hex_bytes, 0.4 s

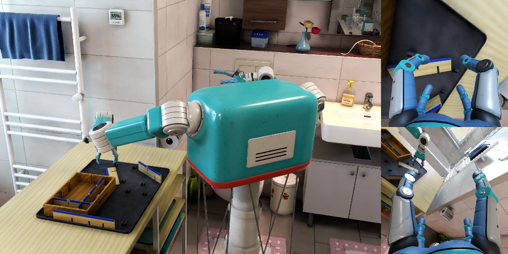R 140 554 1820, -93 30 20, 21 -1 98, 126, tips 0 -73 123, 72 0 123, 0 72 123, -72 0 123. L -375 873 1727, -5 98 21, -84 -15 52, 78, tips 0 46 123, 46 0 123, 0 -45 123, -46 0 123. Base. Camera 1754, 1 38 92, 100 -1 0

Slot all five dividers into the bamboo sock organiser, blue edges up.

8008008008008008000008008008008008008008008008008008008008186ED7EE9879BB7565FF800800800800800800800800800800800800800800800
